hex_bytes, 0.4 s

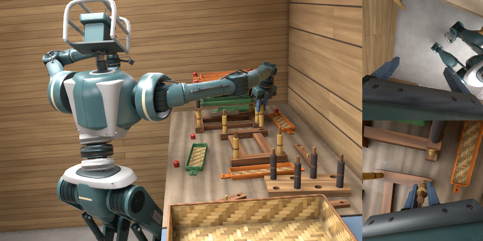R 342 541 1726, -12 95 27, 91 0 42, 21. L -345 414 1786, -1 100 0, 7 0 -100, 110. Base. Camera 1478, -2 31 95, 100 8 0

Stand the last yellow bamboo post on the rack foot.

7AE8118BA80D818806FFF800800800800800800000800800800
